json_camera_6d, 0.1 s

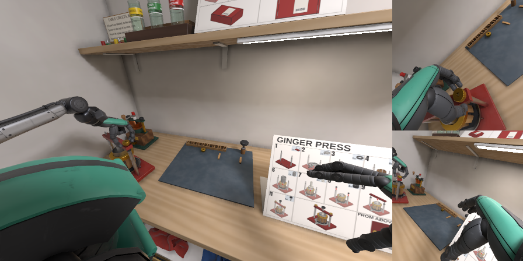R 256 140 244, -44 49 76, -15 -87 47, 96, tips 15 -12 123, 21 106 124, 4 106 125, -13 107 122, -28 104 102. L -308 51 569, 5 88 48, -47 44 -76, 35, tips 15 -22 124, 24 -72 126, 6 -72 125, -10 -41 64, -22 -39 58. Base. Head 46 26. Camera 525, -5 -87 -48
{"right": {"position": [0.256, 0.140, 0.244], "rotation": [-0.887, -0.089, -0.453, -0.152, -0.870, 0.470], "gripper": 0.096, "thumb": [0.015, -0.012, 0.123], "index": [0.021, 0.106, 0.124], "middle": [0.004, 0.106, 0.125], "ring": [-0.013, 0.107, 0.122], "little": [-0.028, 0.104, 0.102]}, "left": {"position": [-0.308, 0.051, 0.569], "rotation": [0.882, 0.187, -0.433, -0.469, 0.442, -0.765], "gripper": 0.035, "thumb": [0.015, -0.022, 0.124], "index": [0.024, -0.072, 0.126], "middle": [0.006, -0.072, 0.125], "ring": [-0.010, -0.041, 0.064], "little": [-0.022, -0.039, 0.058]}, "base": [0.000, 0.000, 0.000], "head": [0.799, 0.452]}

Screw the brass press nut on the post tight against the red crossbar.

{"right": {"position": [0.257, 0.140, 0.244], "rotation": [-0.887, -0.089, -0.453, -0.152, -0.870, 0.470], "gripper": 0.096, "thumb": [0.015, -0.012, 0.123], "index": [0.021, 0.106, 0.124], "middle": [0.004, 0.106, 0.125], "ring": [-0.013, 0.107, 0.122], "little": [-0.028, 0.104, 0.102]}, "left": {"position": [-0.306, 0.050, 0.569], "rotation": [0.997, -0.012, -0.082, -0.067, 0.481, -0.874], "gripper": 0.035, "thumb": [0.014, -0.022, 0.125], "index": [0.024, -0.073, 0.126], "middle": [0.006, -0.072, 0.125], "ring": [-0.010, -0.041, 0.065], "little": [-0.021, -0.039, 0.059]}, "base": [0.000, 0.000, 0.000], "head": [0.797, 0.450]}
